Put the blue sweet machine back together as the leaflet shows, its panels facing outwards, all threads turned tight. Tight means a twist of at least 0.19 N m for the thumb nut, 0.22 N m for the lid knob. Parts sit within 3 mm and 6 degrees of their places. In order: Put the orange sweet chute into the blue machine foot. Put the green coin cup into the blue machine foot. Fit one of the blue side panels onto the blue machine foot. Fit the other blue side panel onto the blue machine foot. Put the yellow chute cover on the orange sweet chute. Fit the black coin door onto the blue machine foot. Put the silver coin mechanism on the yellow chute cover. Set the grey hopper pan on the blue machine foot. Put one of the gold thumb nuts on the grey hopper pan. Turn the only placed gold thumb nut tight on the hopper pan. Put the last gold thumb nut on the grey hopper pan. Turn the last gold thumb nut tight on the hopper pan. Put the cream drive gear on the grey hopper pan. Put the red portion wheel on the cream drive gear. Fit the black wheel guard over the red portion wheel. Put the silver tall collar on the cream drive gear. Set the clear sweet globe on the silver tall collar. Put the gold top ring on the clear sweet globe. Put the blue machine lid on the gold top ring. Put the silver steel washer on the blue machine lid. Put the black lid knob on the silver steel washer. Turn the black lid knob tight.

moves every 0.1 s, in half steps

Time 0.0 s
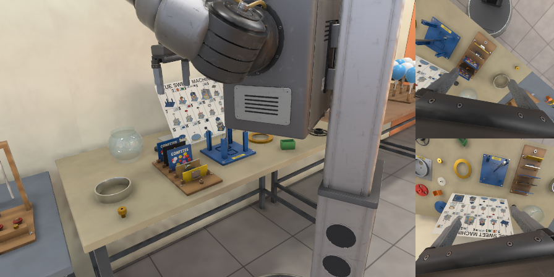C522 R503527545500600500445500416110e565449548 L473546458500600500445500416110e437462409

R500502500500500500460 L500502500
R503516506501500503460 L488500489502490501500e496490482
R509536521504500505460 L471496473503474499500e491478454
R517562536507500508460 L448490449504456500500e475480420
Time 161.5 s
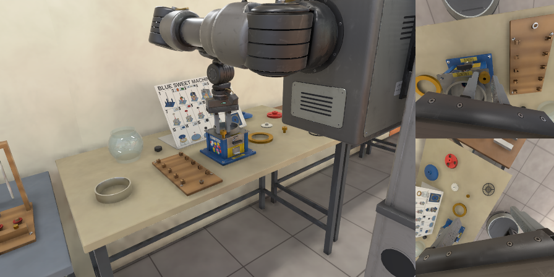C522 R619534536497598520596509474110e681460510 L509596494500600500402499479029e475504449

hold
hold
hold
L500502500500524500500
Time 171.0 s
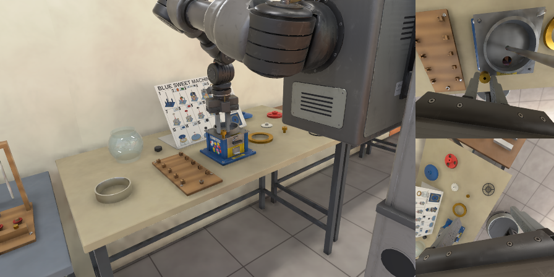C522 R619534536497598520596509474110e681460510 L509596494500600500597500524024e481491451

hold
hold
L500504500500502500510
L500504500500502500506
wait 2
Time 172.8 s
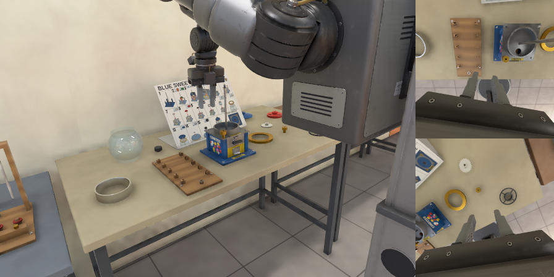C522 R594572552495600506596503529042e654479530 L494565476495600507594502535030e466468429

R448604549497460496500e422572531 L426446419503490504500
R450604546497456496500e425578525 L424448418504490502500
R453606541496450495500 L423450415504488502500
R455604537497446494500 L423452415501488503500
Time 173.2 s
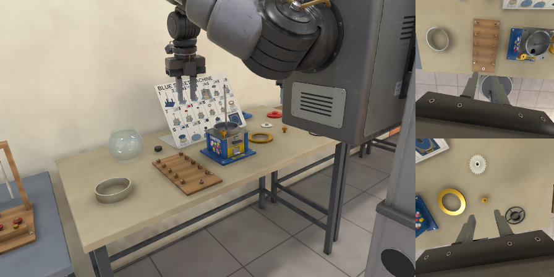C522 R585593560497600501582502557042e638494535 L479554460493599510591502542030e456462408

R466584529498452495500e427564504 L424454418501486503500e470480386
R475562521500462496500e447552501 L422452417503484504500
R489536512499478497500 L425448416504480505500
R495514504501490498500 L430446415503478506500
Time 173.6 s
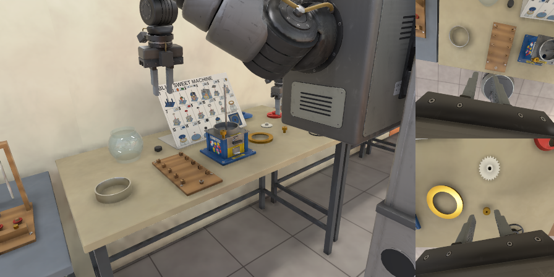C522 R580603564500600499568500574042e627504536 L464544445490599512585503552030e450459384

R499504502 L433448414503474506500
L438452417503474506500
L448462431503476506500
L462474448502480505500e505502441
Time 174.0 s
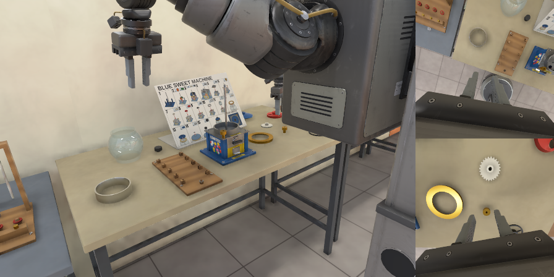C522 R580603564500600500567500574042e626504536 L452535429484598513576504565030e448460364

L479486471500488504500
hold
L500500500499498502500
hold
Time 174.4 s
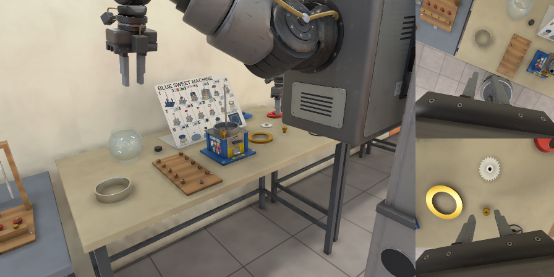C522 R580603564500600500567500574042e626504536 L451534427482598512573505568030e449460360

hold
hold
hold
hold
hold
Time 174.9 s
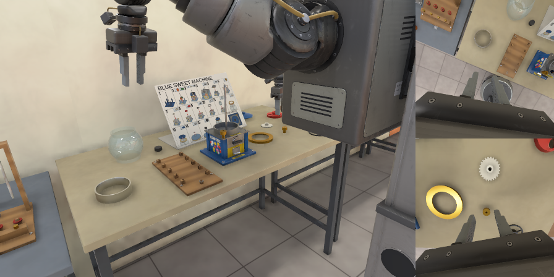C522 R580603564500600500567500574042e626504536 L451534427482598512573505569030e449460360

R506522494
R513540489
R518556483
R519560485
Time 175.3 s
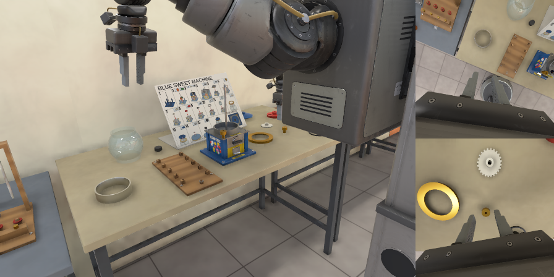C522 R582611562500600500567500574042e627508536 L451534427482598512573505569030e449460360

R517558484
R513550489
R506540494
R502532496
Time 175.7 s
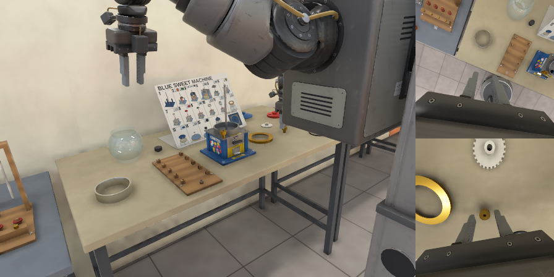C522 R585620560500600500567500574042e629514536 L451534427482598512573505569030e449460360

R501520498
R500510500500498500500
hold
R500500500
hold
R500500500500500500460
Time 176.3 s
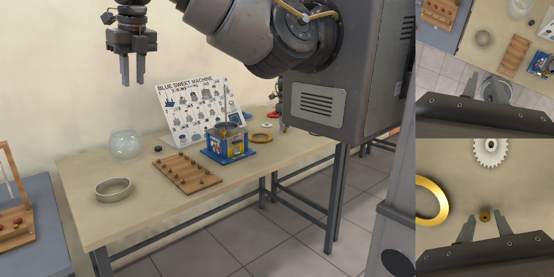C522 R585622560500600500567500575042e628516536 L451534427482598512573505569030e449460360

R500502500500500500460
R500502500500500500460
R500502500500500500465
hold
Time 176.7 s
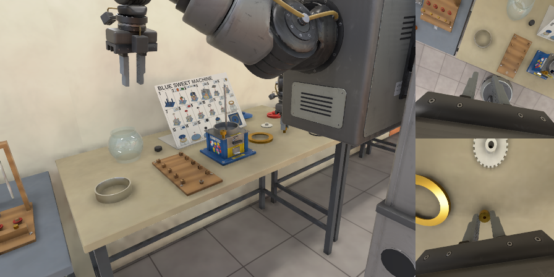C522 R585622560500600500567500575024e628516536 L451534427482598512573505569030e449460360

hold
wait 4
R499484497500496500500
R496464495500488500500
R481444492500472500500
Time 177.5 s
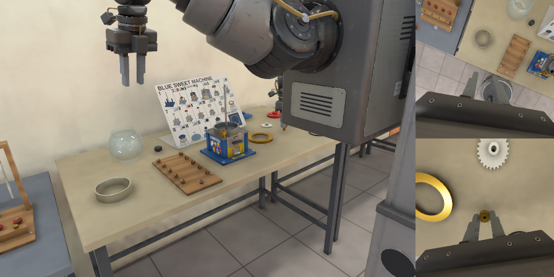C522 R584617559500600500563500578024e629513536 L451534427482598512573505569030e449460360

R466436486500458500500
R442432480500448500500
R425434475500442500500e448460490
R411440468498440499500
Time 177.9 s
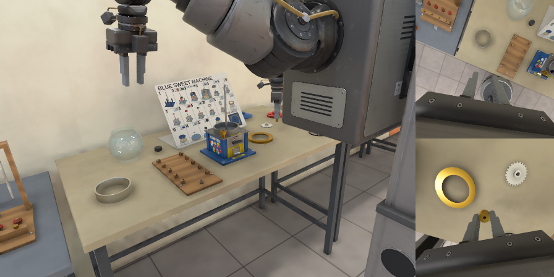C522 R572604556500600500531500595024e623504535 L451534427482598512573505569030e449460360

R405448465500440500500
R405456460500440500500
R402458458500440500500
R402464458500442500500
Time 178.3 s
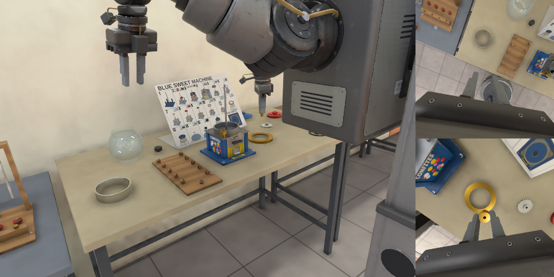C522 R553595548500600500491500600024e607497531 L451534427482598512573505569030e449460360

R399470459500442500500
R397476460500440500500
R397480458500440500500
R401484456500440500500e416504445
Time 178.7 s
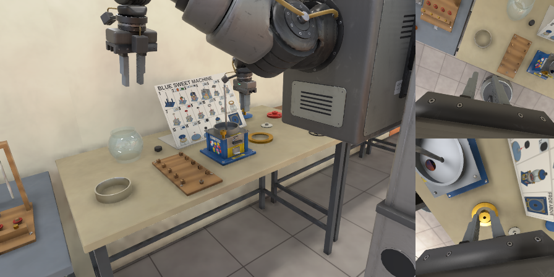C522 R533590540500600500452500588024e589494522 L451534427482598512573505569030e449460360

R410488452501442503500
R431496456500452500500
R452496467500464500500
R474500481500478500500
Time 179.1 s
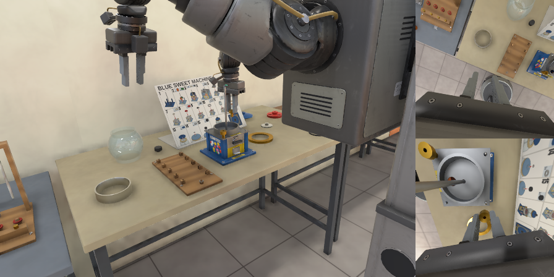C522 R520588532500600500428500569024e576495512 L450534427482598512573505569030e449460360

R489500492
hold
hold
hold
R500502500
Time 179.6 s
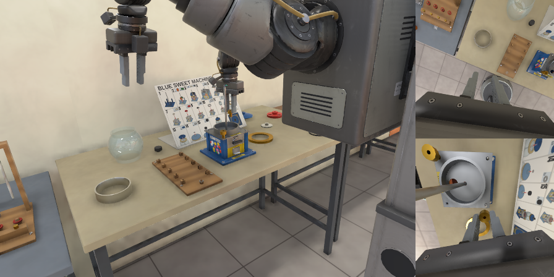C522 R519588532500600500426500567024e575495511 L451534427482598512573505569030e449460360

hold
R500502500500498500500
hold
hold
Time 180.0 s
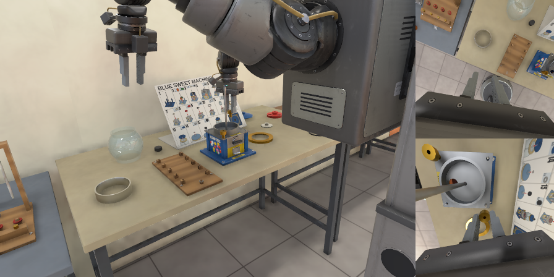C522 R519589532500600500426500567024e574495511 L451534427482598512573505569030e449460360

hold
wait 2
R494512499
R488524498e486530492
R489528499e488536496
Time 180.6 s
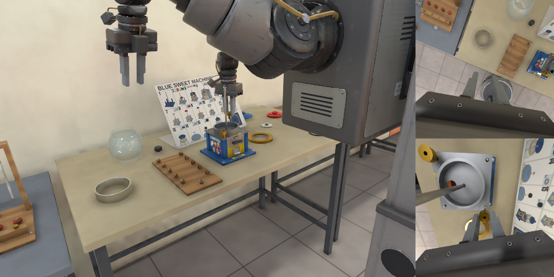C522 R518591532500600500426500567024e573498510 L451534427482598512573505569030e449460360

R496522500
R500516500
R501514498
hold
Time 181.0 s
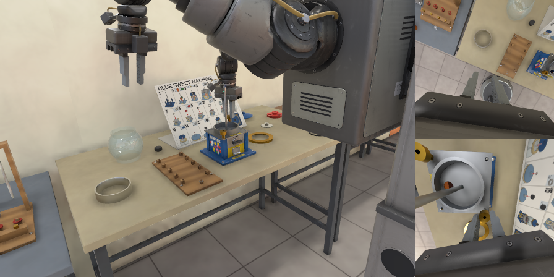C522 R517594532500600500426500567024e572501510 L451534427482598512573505569030e449460360

hold
R500502500
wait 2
R500504500
R500508500
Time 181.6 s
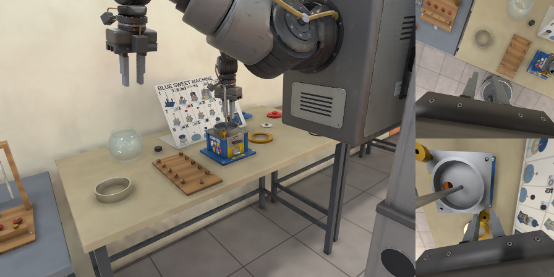C522 R517594532500600500426500567024e572502510 L451534427482598512573505569030e449460360

R500510500
R500510500500508500500
R500506500500546500500
R501504498500586500500
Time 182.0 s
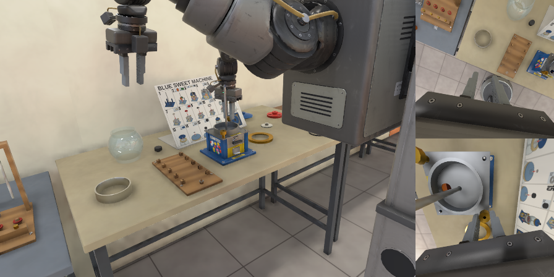C522 R517596532500600500433500574023e572503510 L451534427482598512573505569030e449460360

R501504498500612500500
R500504500500618500500
R500504500500618500500
R500504500500618500500e499518502
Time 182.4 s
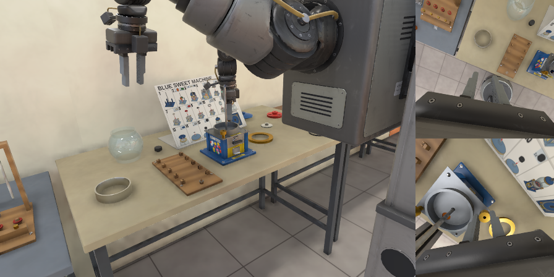C522 R517596532501600500502500600023e572508510 L451534427482598512573505569030e449460360

R500504500500620500500e502506501 Le499500497
R500504500500618500500e500498500
R500504500500618500500
R500504500500618500500e500502500
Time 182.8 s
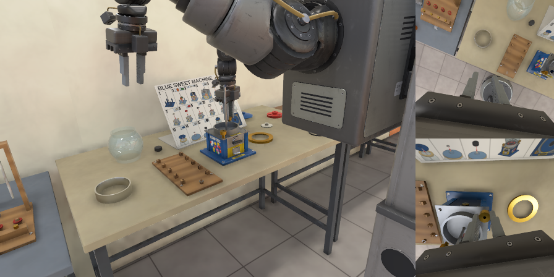C522 R517596531500600500574500568023e572509510 L451534427482598512573505569030e449460360

R500504500500616500500e499500502
R500504500500616500500e503498499
R500504500500618500500e503502499 L500502500
R500504500500616500500e502504501
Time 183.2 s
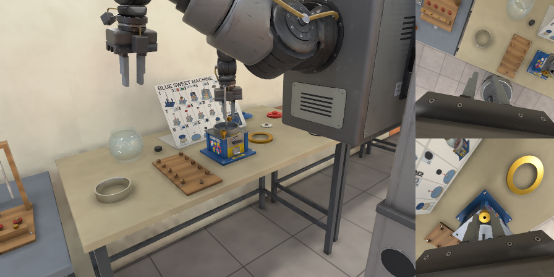C522 R517596531500600500600500496023e572509510 L451534427482598512573505569030e449460360

R500504500500618500500e503502499
R502504501500618500500e501502503
R502504501500618500500e504500500
R502504501500618500500e504500500
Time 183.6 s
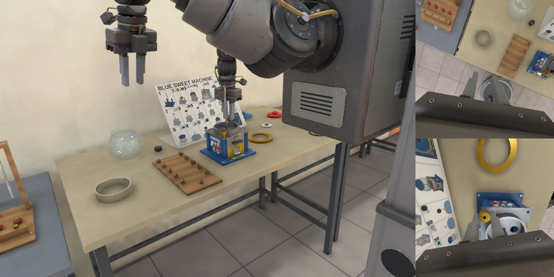C522 R517596531500600500566500425023e572509511 L450534427482598512573505569030e449460360

R502504501500616500500e501502503
R502504501500618500500e502502501
R502504501500618500500e503502499
R502504501500618500500e502500501
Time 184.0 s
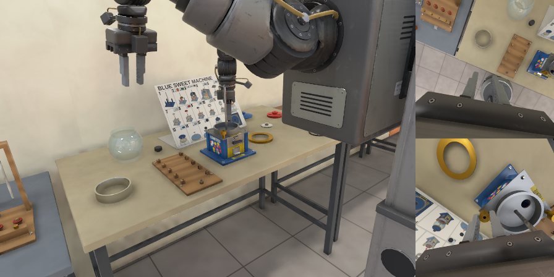C522 R517596532499600500493500400023e572509511 L451534427482598512573505569030e449460360

R502504501500616500500e503500499
R502504501500616500500
R502504501500616500500e500512500
R503504499500610500500
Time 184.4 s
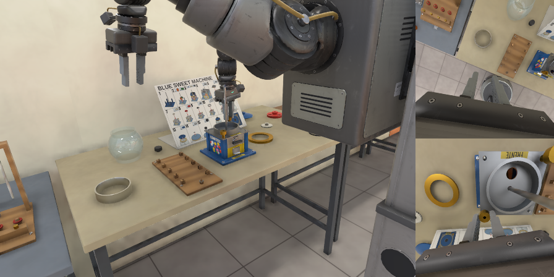C522 R517596532500600500424500435023e572510511 L451534427482598512573505569030e449460360

R503504499500572500500
R501504498498532499500
hold
R501504498500500500500
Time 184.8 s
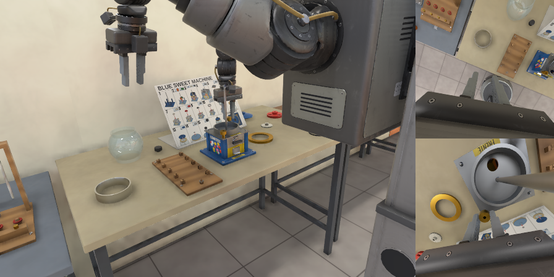C522 R517596532500600500407500463023e572512510 L451534427482598512573505569030e449460360

hold
hold
hold
R501504498500500500510
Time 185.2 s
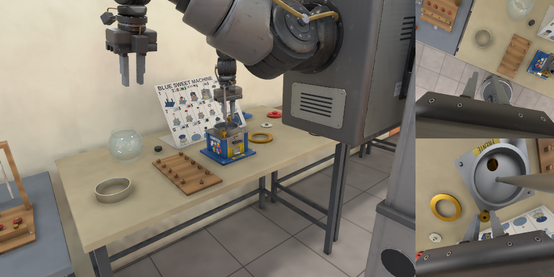C522 R517596532500600501407500463023e572512511 L451534427482598512573505569030e449460360

R501504498500500500506
hold
hold
R502500501500476500500
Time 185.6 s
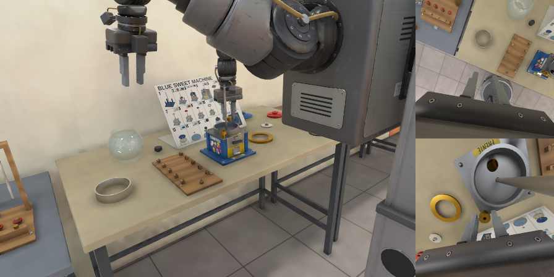C522 R517596532500600501407500463029e572512511 L451534427482598512573505569030e449460360

R500500500500434500500e499478502
R500500500500400500500
R500500500498388499500
R503504499498384499500
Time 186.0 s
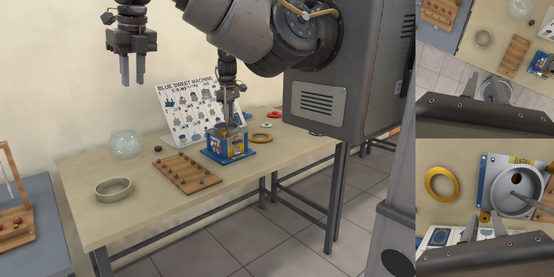C522 R517596532500600500449500414029e572508511 L451534427482598512573505569030e449460360

R500500500500386500500
R500502500500384500500
R500500500500384500500
R501502498500384500500e500486500
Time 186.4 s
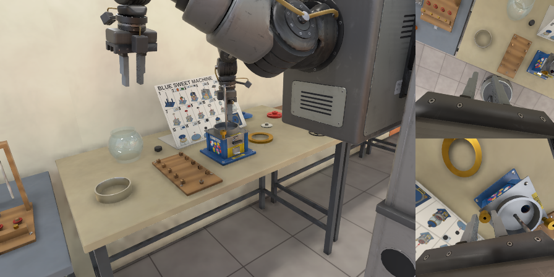C522 R517596532500600500525499403029e572504510 L451534427482598512573505569030e449460360

R500502500502386501500e502492501
R500502500500386500500e501500503
R502500501500386500500e500500500
R500502500500386500500e501504503
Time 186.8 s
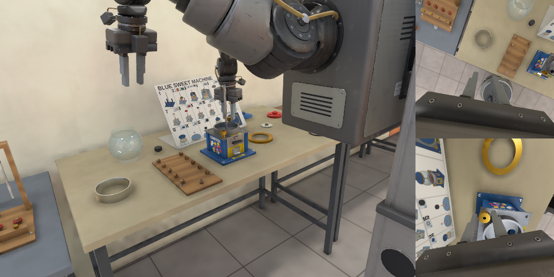C522 R517596532500600500586500449029e572503510 L451534427482598512573505569030e449460360

R500502500500384500500e498502499
R500504500500384500500e501502503
R500500500500386500500e501496503
R502502501500386500500e500498500
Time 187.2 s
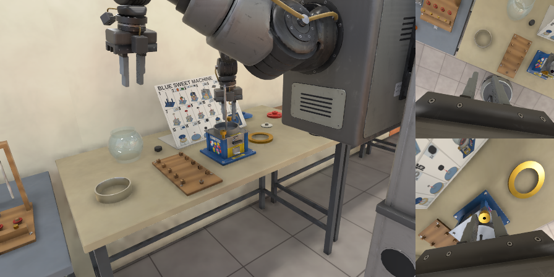C522 R517596532500600500597500524029e572503510 L450534427482598512573505569030e449460360

R500500500500386500500e498500499
R500502500500386500500e501498503
R500504500500386500500e501498503
R500502500500384500500e501498503
